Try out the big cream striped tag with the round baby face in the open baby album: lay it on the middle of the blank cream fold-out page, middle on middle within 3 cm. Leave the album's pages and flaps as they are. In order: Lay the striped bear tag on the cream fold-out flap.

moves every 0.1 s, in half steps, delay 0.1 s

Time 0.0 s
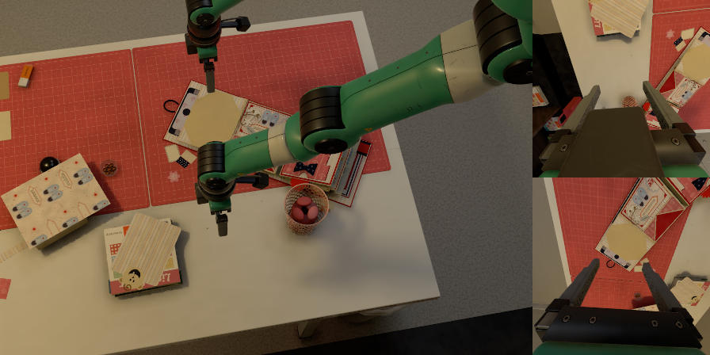C568 R479839451500600500518500402080e522734459 L488833366500600500482500598080e531728367

hold
R497500474493502505500 L489502491499500506500
R492500436479506511500 L475500477494500517500
R490500402468508516500 L467498460491500527500
R489500389462510521500 L470496453490498533500
R489496387460512521500 L478492450492496535500
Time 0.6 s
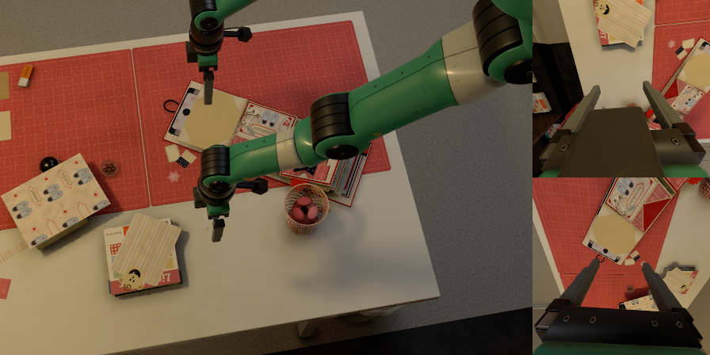C568 R478839438492599486515487402080e527737458 L483832361488599496481501598080e540735366

R489488387460512521500 L488486453492494535500
R490480386460514521500 L499480454492492535500
R495474388462514521500 L509476455492492533500
R497470392462516521500 L519470453492490533500
R498466398460516521500 L527464456492488533500
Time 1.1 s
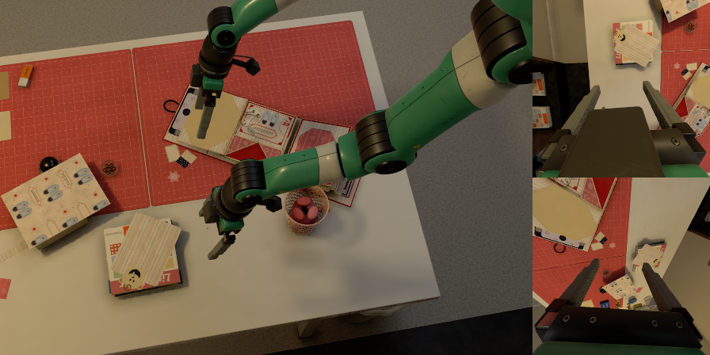C568 R476836417477590464509465407080e533740456 L483829352466594491477501597080e555743365

R501462403460518519500 L535454460492488533500
R507458409460518519460 L540448463494486533500
R514454414462520517460 L544440467494486533500
R519450421462520517460 L549436472494486533500
R524446429461522515460 L554428477494486531500
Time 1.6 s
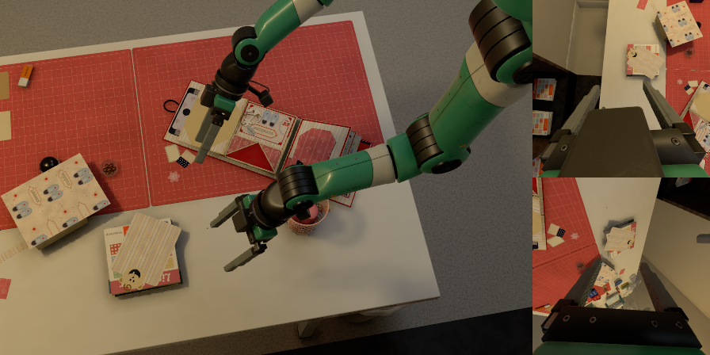C568 R477826395457571444503439421058e544744455 L492817343444581481467499594080e582747369

R529442436461522513466 L558422477494486531500
R538440447461524509500 L560416479495486529500
R547436456461524507500 L564416482495486527500
R558436465460524505500 L561416487495488525500
R567436474462526503500 L557416491495488525500
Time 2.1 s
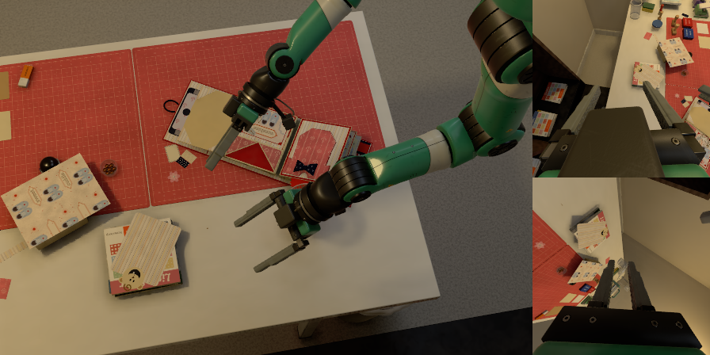C568 R485814384442550436496420441024e555746458 L505799339431567472458494591080e603744377

R577438487464526500500 L552414494495488525500
R587442504465528496500 L550412494495488523500
R595444523465528494500 L548410496495488523500
R597446539465528492500 L546408497496488521500
R595448557469526490500 L546406499496488521500
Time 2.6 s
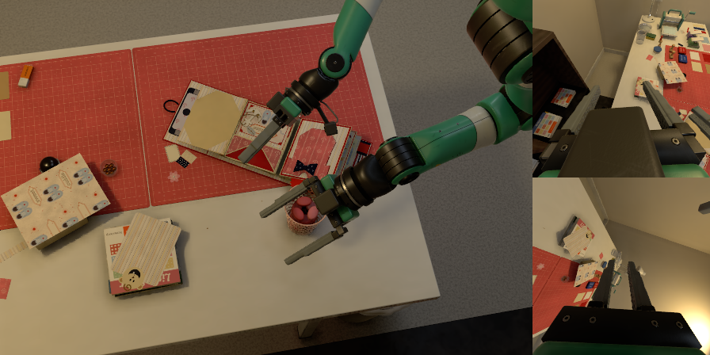C568 R504802385430535438484408466024e565747471 L516780338424554464452490587080e618737385

R589452572473524489500 L544406499496488521500
R568464564479516492500 L536426500496492517500
R539480542487510495500 L520456498497494510500
R512490515 L506484497
hold
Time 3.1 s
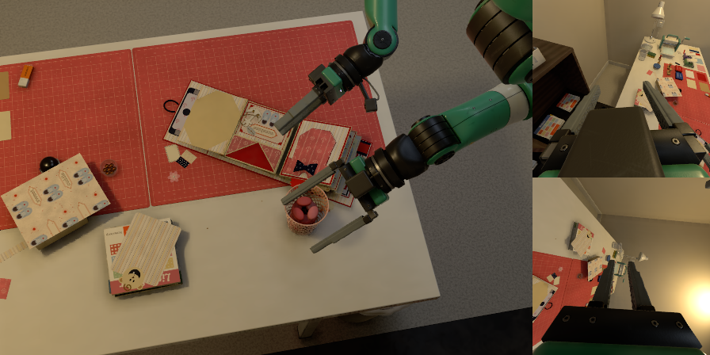C568 R517796396425532442475405481024e563746484 L522766338421546459448486584080e625730391

hold
hold
hold
B504500501
B515501502
B530503504
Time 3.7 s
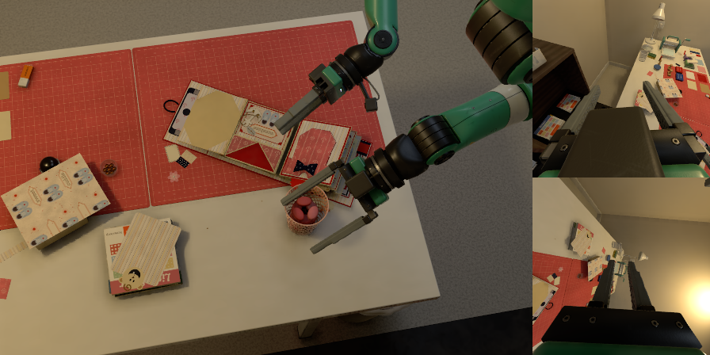C568 R515796395425531442475405481024e561746483 L521766337421545458448486584080e623730391

B545504506
R498500498 B556505508
B562505509
B563506509
B560505509
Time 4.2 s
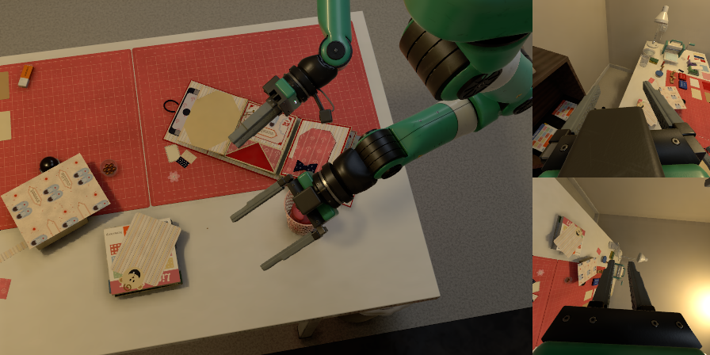C568 R492796387426531440476405481024e540746477 L499766329422545457446486583080e603730386

B553505508
B542503506
B527502504
B512501502
hold
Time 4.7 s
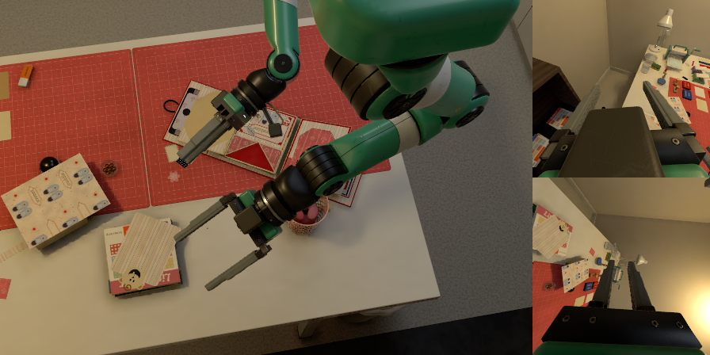C568 R471795379428531438476405480024e514746470 L479766321423545455444486582080e580730380

hold
hold
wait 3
R500504500 L500504500
R500512500e500512500 L500512500e500512500
R500522500e500522500 L500522500e500522500
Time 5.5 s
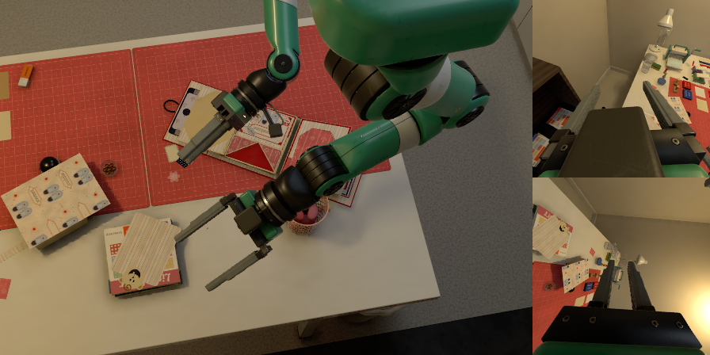C568 R472796379428531438476405480024e514746469 L480766322423545455444486582080e580730380

R500532500e500534502 L500532500e500534500
R500540500e500542502 L500540500e500542500
R500550500e500548500 L500550500e500548500
R500558500e500552496 L500558500e500552500
R500562500e499552494 L500562500e500552500
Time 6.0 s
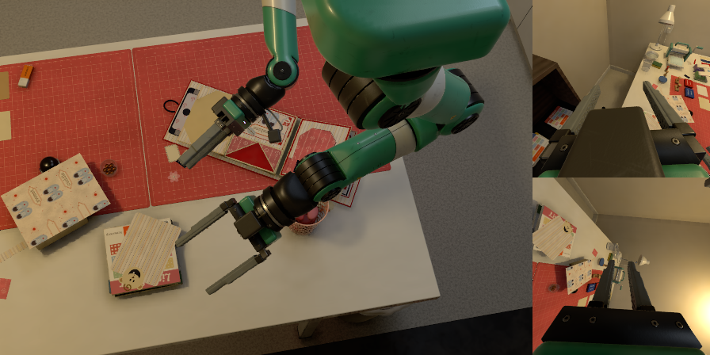C568 R472803379428531438476405480024e514752469 L480773321423545455444486582080e580737380

R500560500e500552496 L500560500e500552500
R500554500e500552498 L500554500e500552500
R500552500e500552500 L500552500e500552500
R500552500e500552500 L500552500e500552500
R500550500e500552502 L500550500e500552500
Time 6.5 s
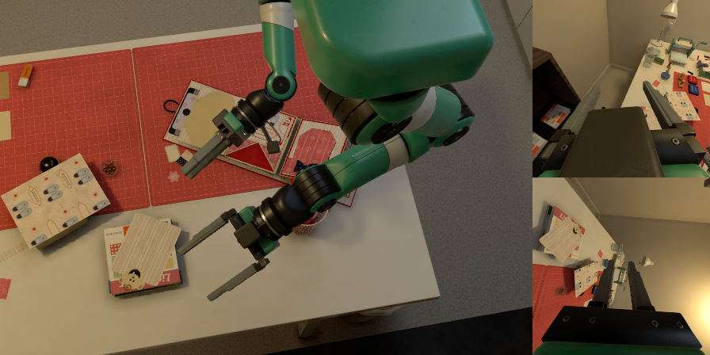C568 R472816379428531438476405480024e514766469 L480787321423545455444486582080e580751380

R500552500e500552500 L500550500e500552500
R500550500e500552502 L500550500e500552500
R500554500e500552500 L500552500e500552500
R500552500e500552500 L500552500e500552500
R500550500e500552502 L500550500e500552500
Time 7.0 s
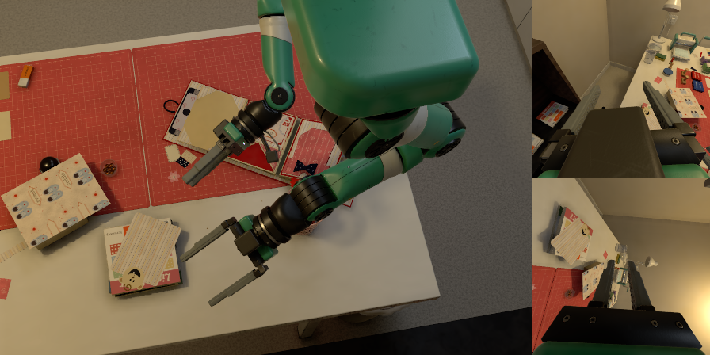C568 R472828379428531438476405480024e514777469 L480798321423545455444486582080e580762380

R500552500e500552500 L500552500e500552500
R500552500e500552502 L500552500e500552500
R500554500e500552500 L500554500e500552500
R500552500e500552500 L500552500e500552500
R500550500e500552502 L500550500e500552500
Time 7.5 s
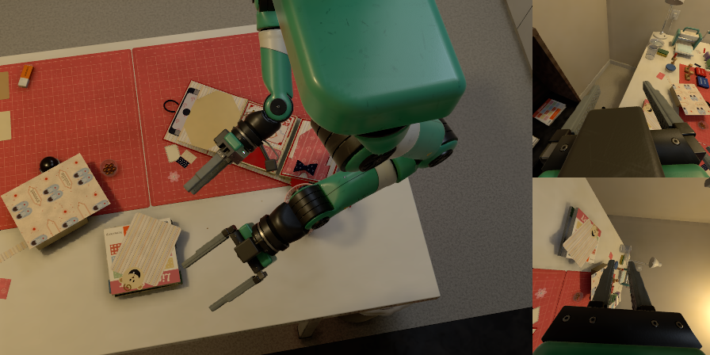C568 R472839379428531438476405480024e514788469 L480809321423545455444486582080e580773380

R500552500e500552502 L500552500e500552500
R500554500e500552500 L500552500e500552500
R500554500e500552500 L500554500e500552500
R500552500e500552500 L500552500e500552500
R500552500e500552502 L500552500e500552500
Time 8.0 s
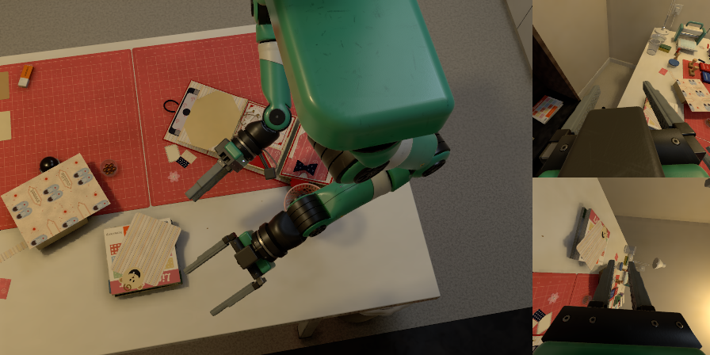C568 R472850379428531438476405480024e514800468 L480821321423545455444486582080e580784380

R500552502e500552500 L500552500e500552500
R500550500e500552502 L500550500e500552500
R500550500e500552502 L500552500e500552500
R500550500e500552502 L500550500e500552500
R500552500e500552500 L500552500e500552500
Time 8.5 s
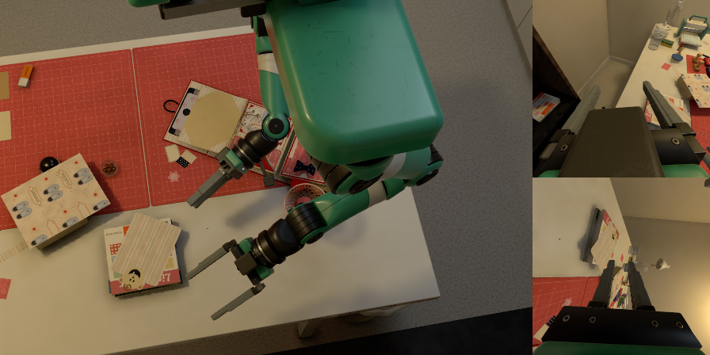C568 R472860379428531438476405480024e514809469 L480830321423545455444486582080e580793380

R500550500e500552500 L500550500e500552500
R500546500e500552504 L500546500e500552500
R500536500e499548506 L500536500e502548500
R500526500e499534506 L500526500e502534500
R500514500e500520502 Le500518500
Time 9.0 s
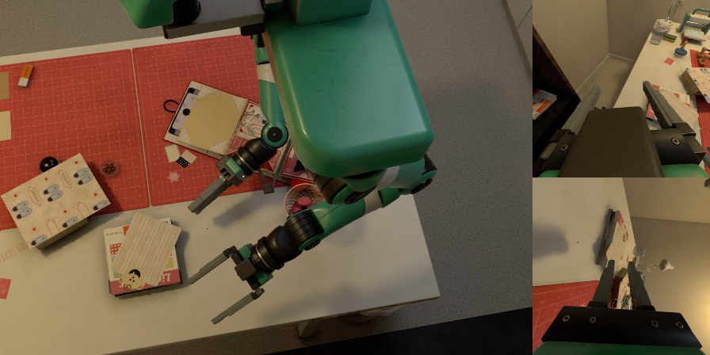C568 R472871379428531438476405480024e514821470 L480841321423545455444486582080e580806380

hold
L500502500
R500502500
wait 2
R498506498
R485528492498500502500
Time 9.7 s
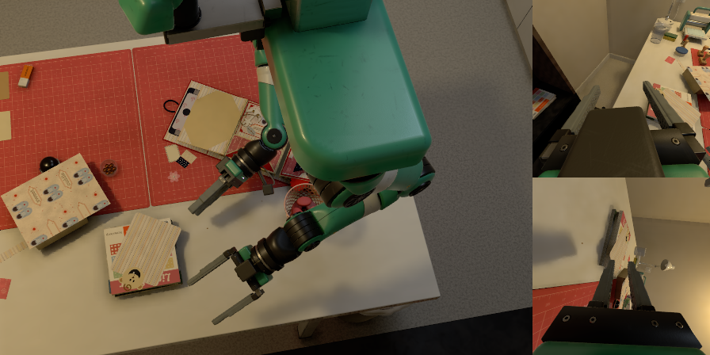C568 R472872379428531438476405480024e514822469 L480842321423545455444486582080e580807380

R472554481497500504500
R463562474495500507500
R462552468495500507500
R464532470
R468516472
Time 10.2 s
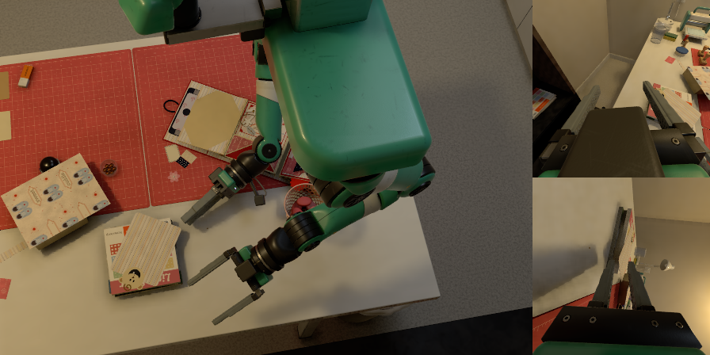C568 R466881375426527438480404483024e516824459 L480842321423545455444486582080e580807380

R475504479
R484498486
R493496493
R498496496
hold
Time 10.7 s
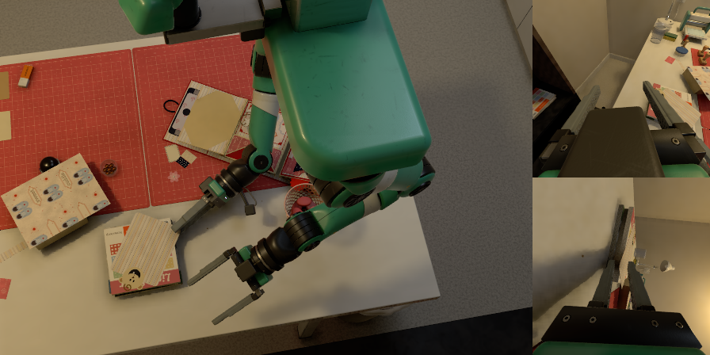C568 R461882371426526438480403483024e515824452 L480842321423545455444486582080e580807380

R500500500500500500476
hold
hold
hold
hold
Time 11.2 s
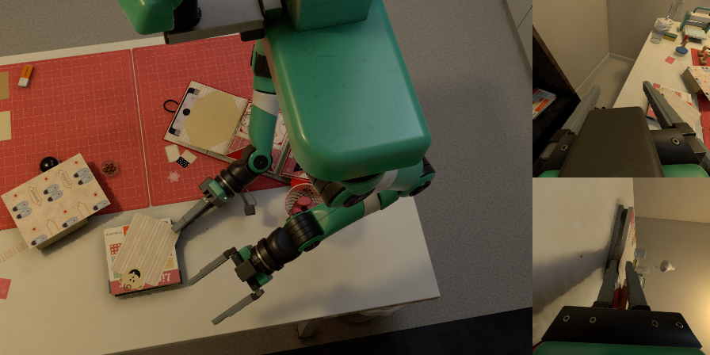C568 R461882371426526438480403483004e515824452 L480842322423545455444486582080e580807380

R500502500
hold
hold
hold
R502482502498500500500
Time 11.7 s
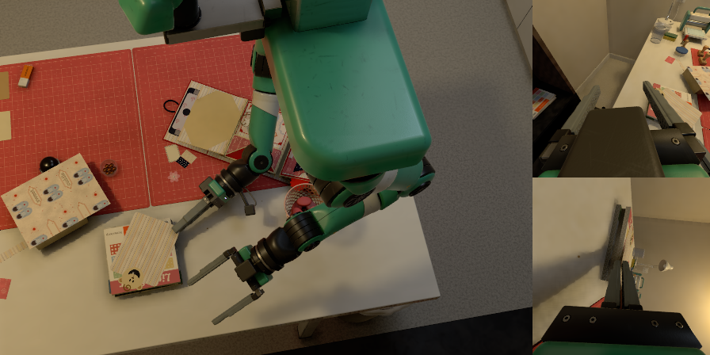C568 R461881371426524437481403484002e515824452 L480842322423545455444486582080e580807380

R502454502497500504500
R507424511493498509500
R510408519490498513500
R508428519
hold
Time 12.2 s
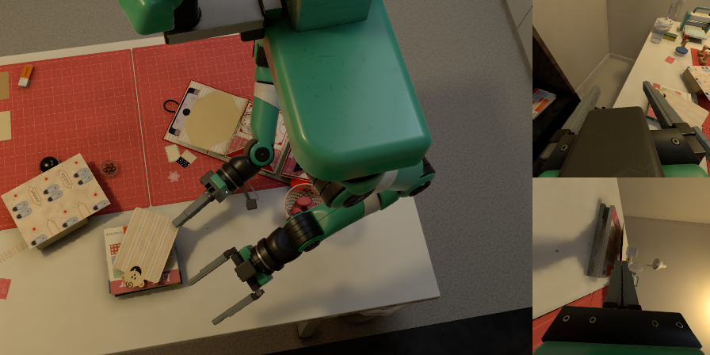C568 R462869373425518436486402488000e517823463 L480842322423545455444486582080e580807380

hold
hold
hold
B499499500
B496496500
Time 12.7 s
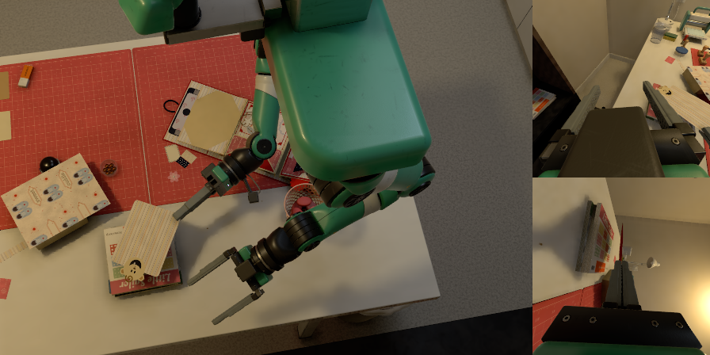C568 R462866374425516436488401489000e517823464 L480842322423545455444486582080e580807380

B491488500
B485479500
B479469500
B473461500
B468455500
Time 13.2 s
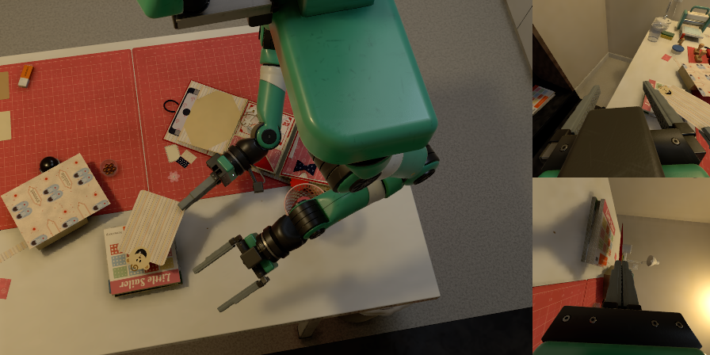C568 R467866384425516436488401489000e522823477 L484842332423545455444486582080e585807393

R502500504 B463450500
B460445500
B459442500
B458441500
B459442500
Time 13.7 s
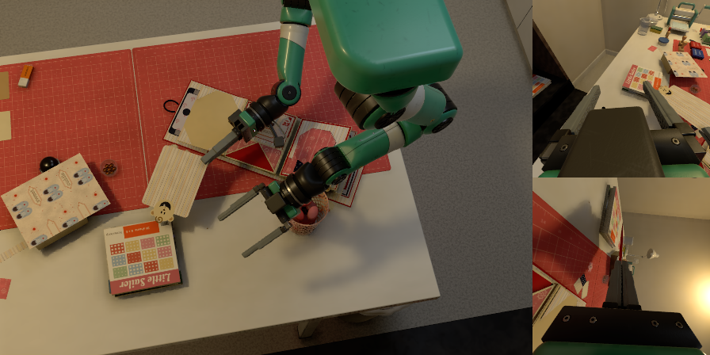C568 R480866415425516436488401489000e535823508 L497843363423545455444486582080e599807425

B460444500
B462447500
B465452500
B469457501
B475465501
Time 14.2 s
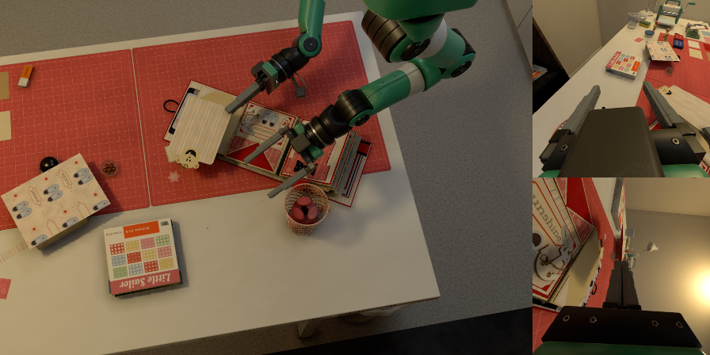C568 R492866446425516436488401489000e547823538 L510843394423545455444486582080e611807454

B481473500
B487482499
B493490500
hold
hold
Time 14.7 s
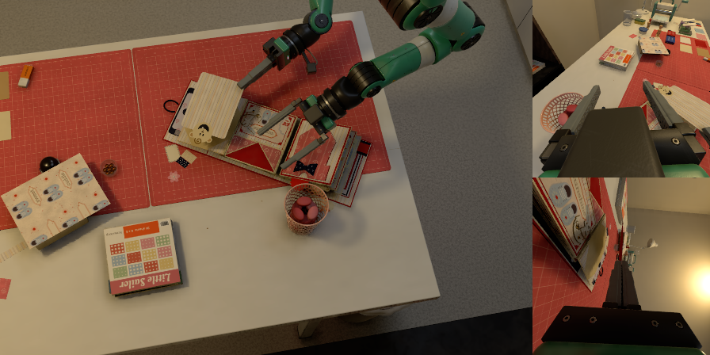C568 R497866458425516436488401489000e551823548 L515843406423545455444486581080e615807464

hold
hold
hold
hold
R502524502497502490500
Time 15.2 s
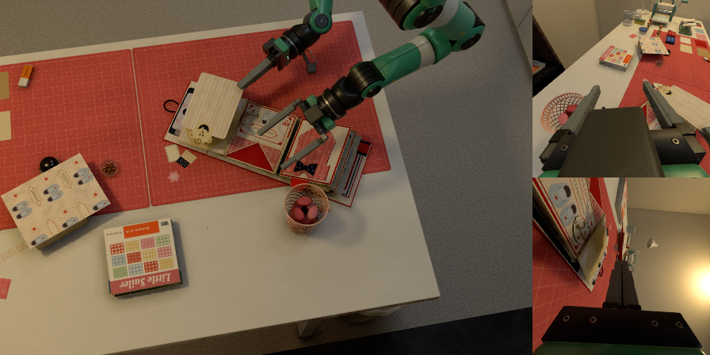C568 R497866457425516436488401489000e551823548 L515842405423545455444486581080e615807464

R504546503494504483500
R504564503493502477500
R502564500497502478500
R500554500504500481500
R498540500506500485500
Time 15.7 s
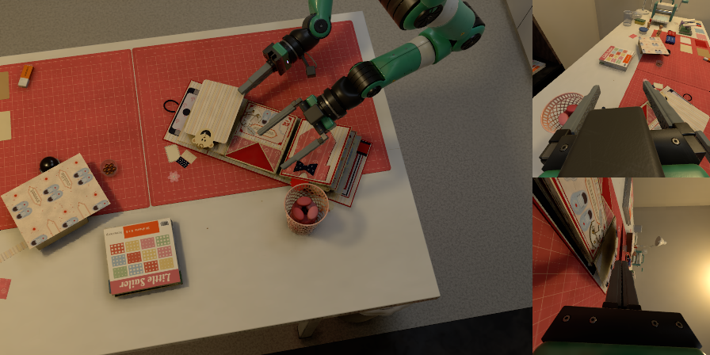C568 R498876458427523436476403493000e551824544 L515842406423545455444486581080e615807464

R498522500505498491500
hold
hold
hold
R500500500500500500514
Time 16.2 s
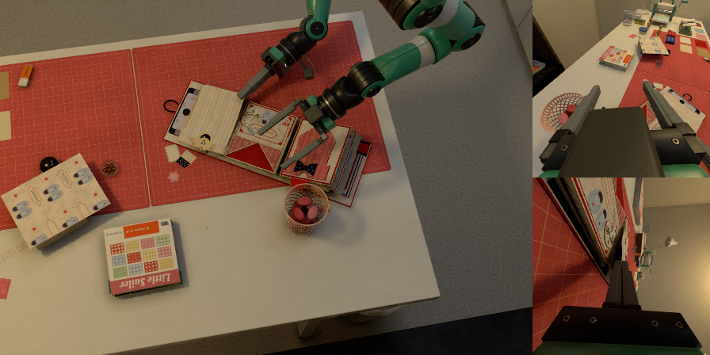C568 R497880458428528436471405490000e551824543 L515842406423545455444486581080e615807464

R500500500500500500509
hold
hold
hold
hold
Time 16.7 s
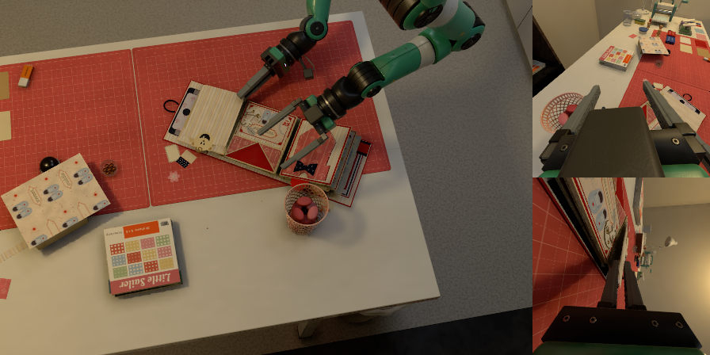C568 R497880458428528436471405490009e551824543 L515842406423545455444486581080e615807464

hold
R507500505503500496500
R514500512507500491500
R529500523509498491500
R538494532507498493500
R546472535505498495500
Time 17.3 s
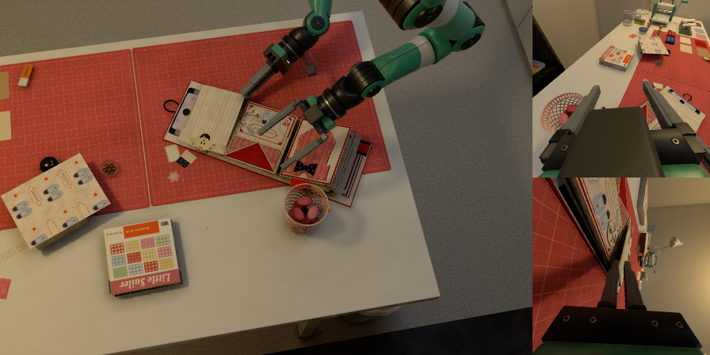C568 R501880461430534437467407486009e551823549 L515842406423545455444486581080e615807464

R544444535503500496521
R533414526503500494500
R520394518505500491540
R511392507507498491540
R506402503507498493540
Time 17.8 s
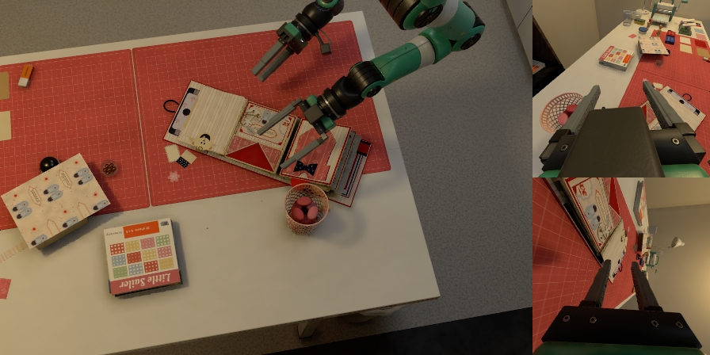C568 R508865466432540438462409483044e549820560 L515842406423545455444486582080e615807464

R502436500505498495529
R500466500
hold
hold
hold
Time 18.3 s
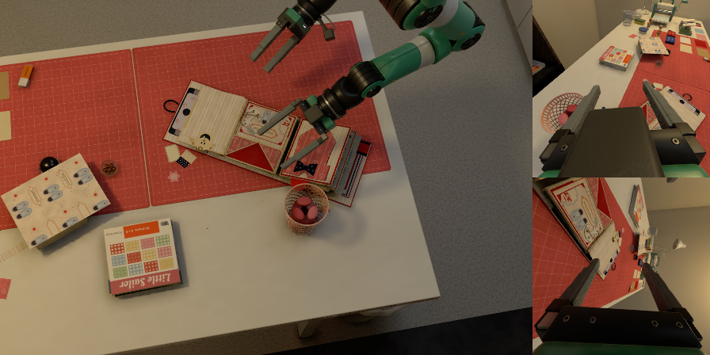C568 R509854467434544439460411480080e549819564 L515842406423545455444486581080e615807464

hold
hold
hold
R498500498
hold
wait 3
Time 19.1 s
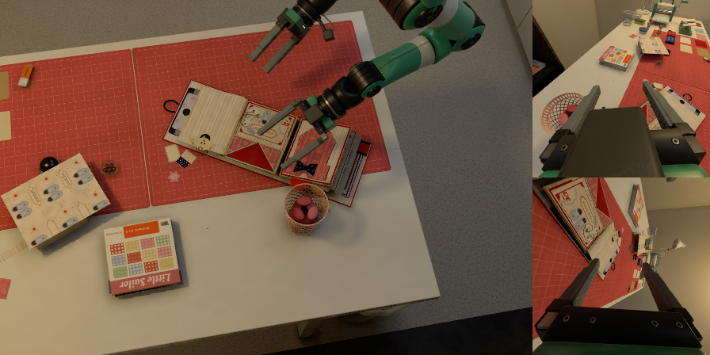C568 R508854466434543439460411480080e549819564 L515842406423545455444486581080e615807464

hold
hold
hold
hold
hold
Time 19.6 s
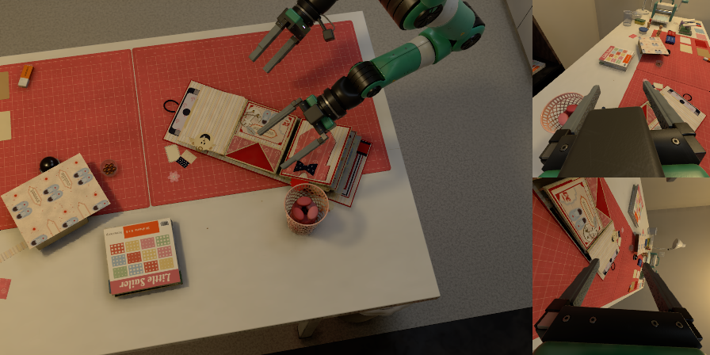C568 R508854466434543439460411480080e549819564 L515842406423545455444486581080e615807464

done
